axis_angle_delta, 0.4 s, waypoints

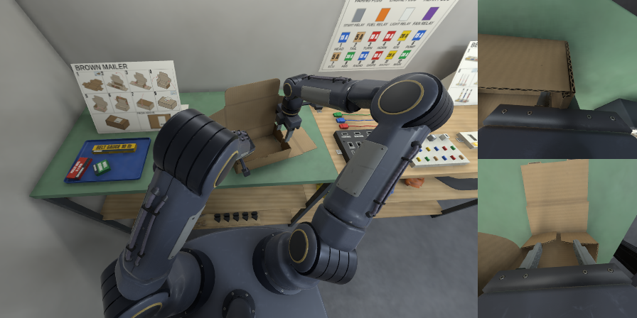R 520 -279 84, 1 0 -100, -98 -20 -1, 63. L 479 -50 24, 46 11 -88, -18 98 3, 23. Base. Head -9 56. Camera 40 -12 652, 55 -9 -83, -16 -99 0

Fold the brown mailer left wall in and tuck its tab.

right position: -0.1 0.0 -0.9; rotation: 0.10 0.99 0.01 0.8; gripper: 6.4
left position: 0.1 0.5 -0.8; rotation: 0.97 -0.21 -0.07 3.4; gripper: 2.2
base: 0.0 0.0 0.0
head: -0.1 0.0
